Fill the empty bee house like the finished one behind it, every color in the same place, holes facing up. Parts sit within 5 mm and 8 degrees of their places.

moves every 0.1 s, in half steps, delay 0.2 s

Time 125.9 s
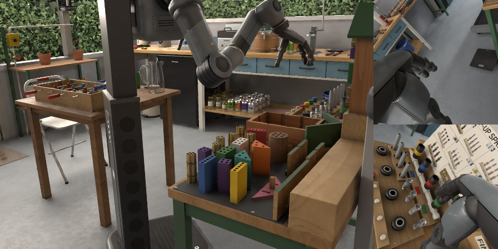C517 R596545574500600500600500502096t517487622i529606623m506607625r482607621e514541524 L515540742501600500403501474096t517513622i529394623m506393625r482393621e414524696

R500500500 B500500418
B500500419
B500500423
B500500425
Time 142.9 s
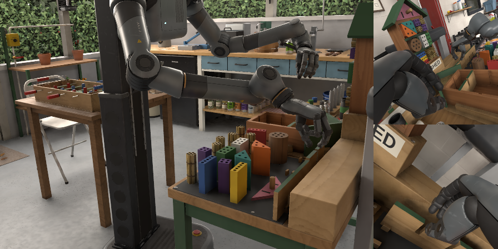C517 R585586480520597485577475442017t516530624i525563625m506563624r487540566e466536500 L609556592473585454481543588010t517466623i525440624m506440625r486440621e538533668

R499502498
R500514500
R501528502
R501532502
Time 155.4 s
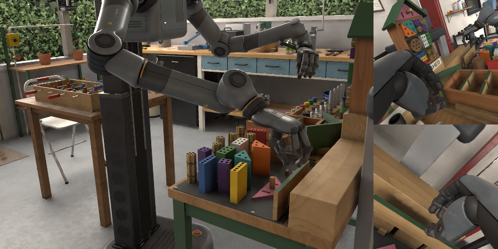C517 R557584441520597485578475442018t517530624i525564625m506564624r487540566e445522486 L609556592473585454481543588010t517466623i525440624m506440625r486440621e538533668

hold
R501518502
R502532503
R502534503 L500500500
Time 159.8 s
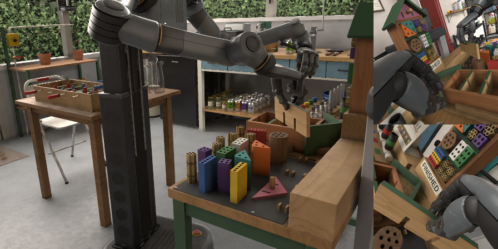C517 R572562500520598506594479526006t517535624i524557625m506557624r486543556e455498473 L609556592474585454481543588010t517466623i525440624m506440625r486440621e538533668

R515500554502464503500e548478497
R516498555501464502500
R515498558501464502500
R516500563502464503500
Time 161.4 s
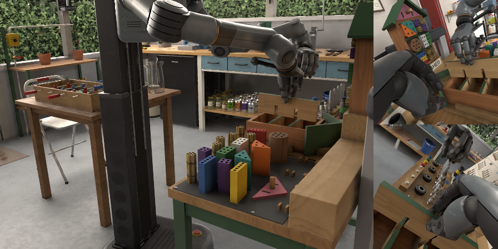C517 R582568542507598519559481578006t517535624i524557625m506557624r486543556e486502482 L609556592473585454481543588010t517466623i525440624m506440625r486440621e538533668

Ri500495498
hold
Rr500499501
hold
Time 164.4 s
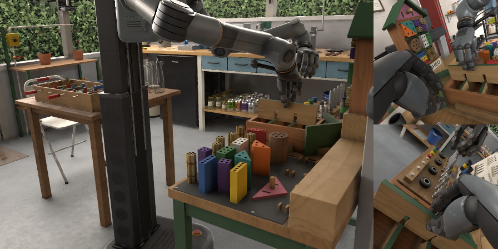C517 R582573543507599509558489581006t517536624i524558625m506558624r487540559e489503483 L609556592473585454481543588010t517466623i525440624m506440625r486440621e538533668

hold
hold
R499522498
R499540498500500497500
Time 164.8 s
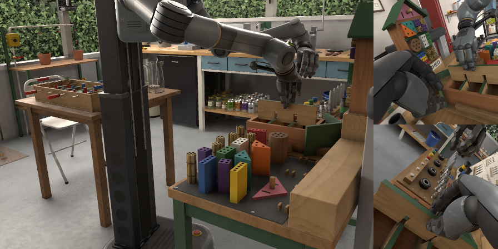C517 R582573543507599510558488580006t517536624i524558625m506558624r487540559e488503483 L609556592473585454481543588010t517466623i525440624m506440625r486440621e538533668

R500534500
R500518500
R500508500
R500506500
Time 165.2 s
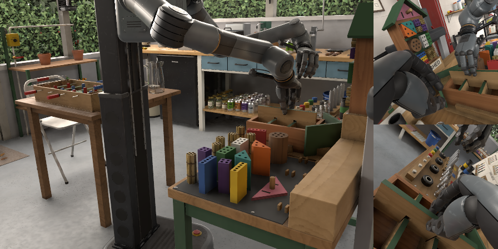C517 R582580543508599510558487580006t517536624i524558625m506558624r487540559e488506485 L609556592473585454481543588010t517466623i525440624m506440625r486440621e538533668

R500506500
R500508500
hold
hold
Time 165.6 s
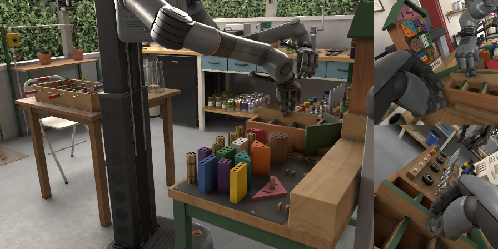C517 R582581543508599510558487580006t517536624i524558625m506558624r487540559e489507485 L609556592473585454481543588010t517466623i525440624m506440625r486440621e538533668

hold
R498518501
R498534501
R498534501
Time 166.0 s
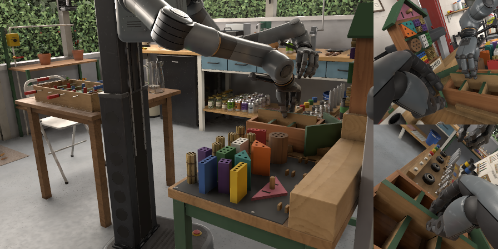C517 R582582543508599510558487580006t517536624i524558625m506558624r487540559e489508486 L609556592473585454481543588010t517466623i525440624m506440625r486440621e538533668

R500524500e505506506
R498514501
hold
hold
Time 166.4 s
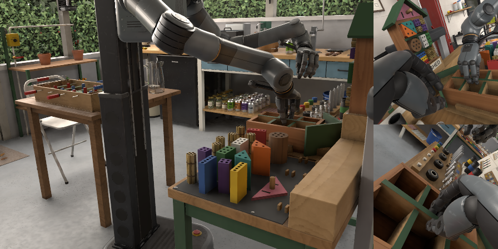C517 R581589543508599510558487580006t517536624i524558625m506558624r487540559e489510487 L609556592473585454481543588010t517466623i525440624m506440625r486440621e538533668

Rt501509498i500496499m500496499r500499501
R500500500t500503499i500499499m500499499r500499500
Rt500499500i500501500m500501500r500501500
Rt500499500i500501500m500501500r500501499
Rt500498500i500502500m500502500
Rt500498500i500502500m500503500
Rt500494500i501505500m500506500r500500501
Rt500490500i501510500m500510500r500500504
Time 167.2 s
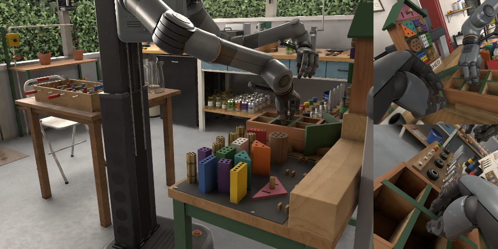C517 R581589543508599510558487580011t517533624i525560625m506560625r487541559e489510487 L609556592473585454481543588010t517466623i525440624m506440625r486440621e538533668

Rt500487500i501514500m500514500r500499506
Rt500484499i502516500m500516500r500500505
Rt500484499i502516500m500517500r500500503
Rm500510500r500500502
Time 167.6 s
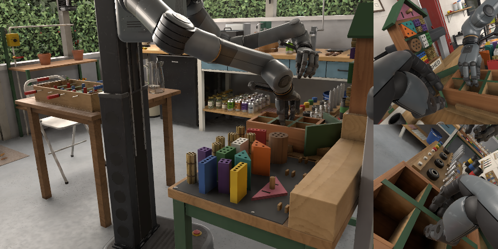C517 R581589543508599510558487580040t517519624i526575625m506576625r487540564e489510487 L609556592473585454481543588010t517466623i525440624m506440625r486440621e538533668

Rm500505500
hold
hold
hold
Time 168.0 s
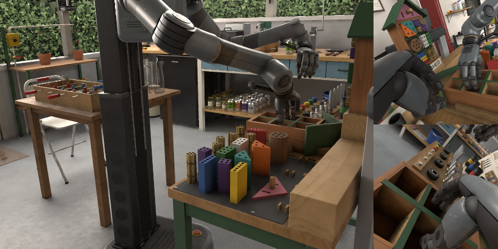C517 R581589543508599510558487580061t517508623i527585625m506586625r487540566e489510487 L609556592473585454481543588010t517466623i525440624m506440625r486440621e538533668

hold
R500498500
R500492500
R500470500500502500500
R498448497500508500500
R491440482500518503500
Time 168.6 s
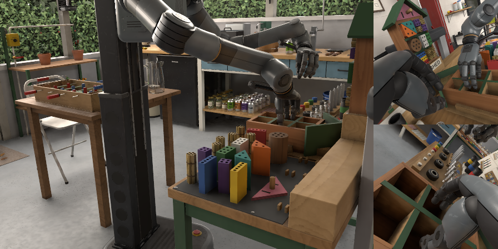C517 R581586543508599510559487580061t517508623i527585625m506586625r487540566e489509486 L609556592473585454481543588010t517466623i525440624m506440625r486440621e538533668

R484448465499528506500
R478468449499532506500
R476490443499534506500
R476500443499534506500
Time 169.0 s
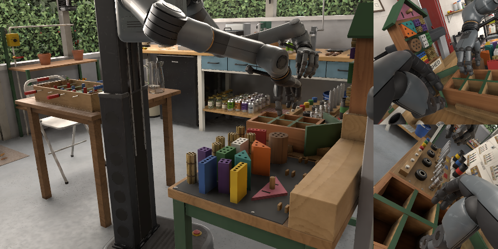C517 R579575536507599508573489568061t517508623i527586625m506586625r487540566e481503480 L609556592473584454481543588010t517466623i525440624m506440625r486440621e538533668

R478500447499532506500
R477500448498532504500
R479500448496532505500
R477502445496532505500
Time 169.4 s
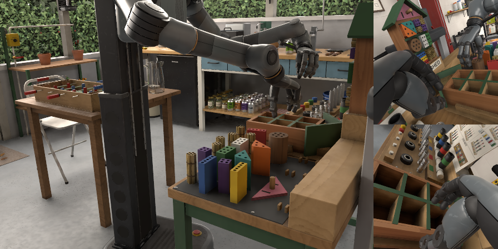C517 R574575524505600505588493547061t517508623i527586625m506586625r487540566e471504477 L609556592473584454481543588010t517466623i525440624m506440625r486440621e538533668

R476502441496534505500
R473506436496534505500
R472514434496530505500
R478530454497522502500e477504499
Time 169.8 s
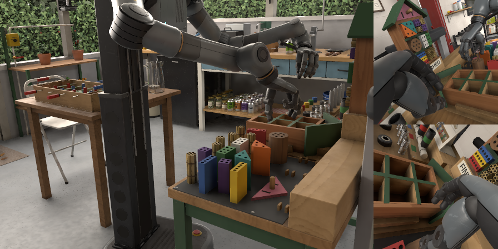C517 R567576509502600501598498521061t517508623i527586625m506586625r487540566e462505475 L609556592473584454481543588010t517466623i525440624m506440625r486440621e538533668

R489540475498512501500e492514506
R497528492
hold
R501500502
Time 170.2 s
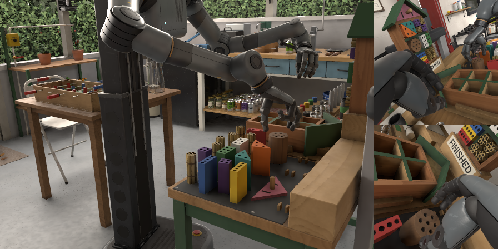C517 R565582504501600501599499513061t517508623i527586625m506586625r487540566e459507476 L609556592474585454481543588010t517466623i525440624m506440625r486440621e538533668

R498500501
R499502498
R499514498
R500526500
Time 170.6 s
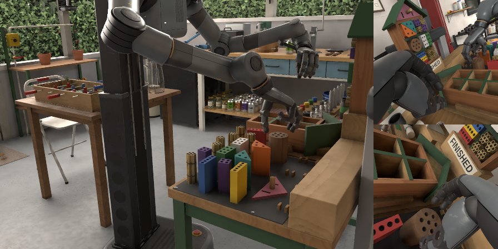C517 R565582504501600500599499514061t517508623i527586625m506586625r487540566e459507476 L609556592473585454481543588010t517466623i525440624m506440625r486440621e538533668

R500530500
R500524500
R500514500
hold
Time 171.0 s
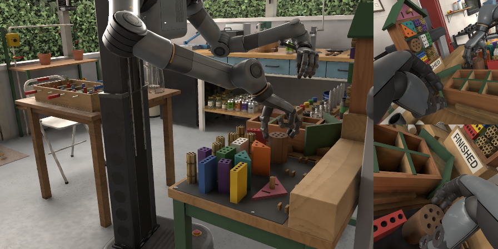C517 R565588504501600500599499514061t517508623i527586625m506586625r487540566e459510477 L609556592473585454481543588010t517466623i525440624m506440625r486440621e538533668

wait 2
Rt500507500i500496500m500495500
hold
Rt500506500i500496500m500495500
Rt500499500i500496500m500499500
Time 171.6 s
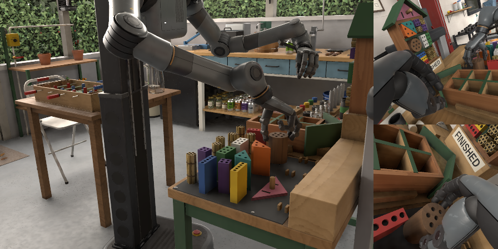C517 R565589504501600500599499514054t517512623i527583625m506583625r487540566e459510478 L609556592473585454481543588010t517466623i525440624m506440625r486440621e538533668

Rt500501500i500499500
Rt501506500i500499500m500497500r500501498
Rr500500497
Ri500498500r500500497
R500488500m500497499r500500497
R500470500t500505500r500500497
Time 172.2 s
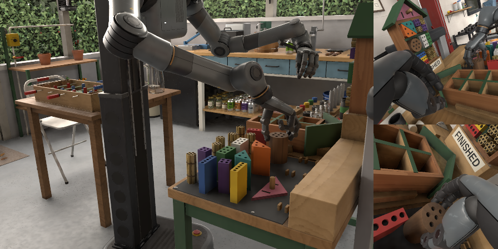C517 R565589504501600500599499514052t517513624i527582625m506582625r487540564e459510478 L609556592473585454481543588010t517466623i525440624m506440625r486440621e538533668

R501440502r500501498
R502412503498500501500
R510406520500500503500
R525420551501500504500r500501499
